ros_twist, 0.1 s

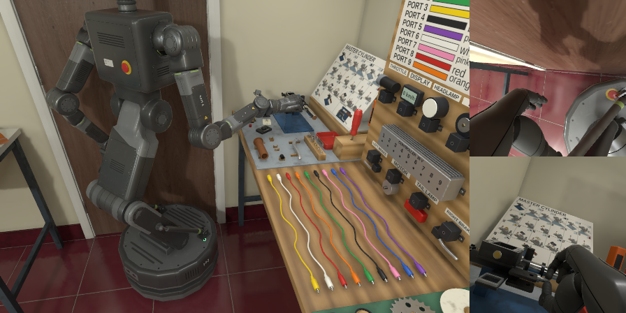R 482 -459 913, 70 -23 -67, 44 -60 67, 0, tips 18 36 106, 20 54 108, 7 45 67, -10 42 59, -21 41 53. L -70 258 531, -11 -55 -83, 5 -84 54, 96, tips 15 12 123, 21 -106 124, 4 -106 125, -13 -107 122, -28 -104 102. Base. Camera -747 -974 1484, 69 49 -54, 58 -82 0

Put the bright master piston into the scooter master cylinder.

right_twist: {linear: {x: 0.012, y: 0.012, z: -0.001}, angular: {x: -0.03, y: -0.02, z: 0.00}}
right_gripper: {position: 0.000}
right_thumb: {thumb_x: 0.000, thumb_y: 0.000, thumb_z: 0.000}
right_index: {index_x: 0.000, index_y: 0.000, index_z: 0.000}
right_middle: {middle_x: 0.000, middle_y: 0.000, middle_z: 0.000}
right_ring: {ring_x: 0.000, ring_y: 0.000, ring_z: 0.000}
right_little: {little_x: 0.000, little_y: 0.000, little_z: 0.000}
left_twist: {linear: {x: 0.000, y: 0.000, z: 0.000}, angular: {x: 0.00, y: 0.00, z: 0.00}}
left_gripper: {position: 0.096}
left_thumb: {thumb_x: 0.000, thumb_y: 0.000, thumb_z: 0.000}
left_index: {index_x: 0.000, index_y: 0.000, index_z: 0.000}
left_middle: {middle_x: 0.000, middle_y: 0.000, middle_z: 0.000}
left_ring: {ring_x: 0.000, ring_y: 0.000, ring_z: 0.000}
left_little: {little_x: 0.000, little_y: 0.000, little_z: 0.000}
cmd_vel: {linear: {x: 0.000, y: 0.000}, angular: {z: 0.00}}
